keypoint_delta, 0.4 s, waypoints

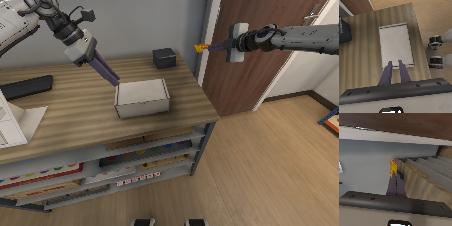R 200 266 649, -41 44 80, 4 88 -47, 0. L -210 296 433, 39 91 11, 20 3 -98, 22. Base. Head 0 49. Camera 1252, 0 75 66, 100 0 0

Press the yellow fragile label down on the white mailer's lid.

R497501503501502500501502500 L498502501501499500501500500 B496500493 E501500
